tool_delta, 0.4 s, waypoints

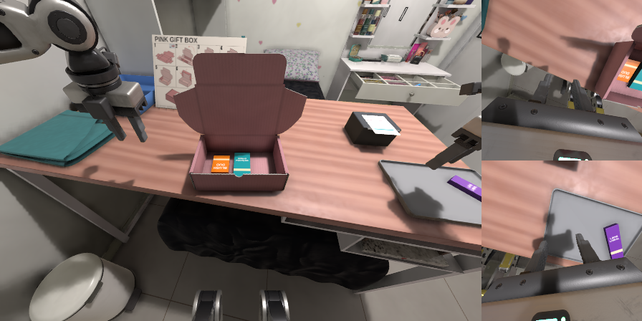R 481 272 265, -3 100 8, 95 0 32, 54. L -260 232 310, -8 99 9, 100 8 0, 40. Base. Head 0 46. Camera 385, 0 72 70, 100 0 0

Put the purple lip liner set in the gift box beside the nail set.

R454589500501500489500 L500500500 B500500500
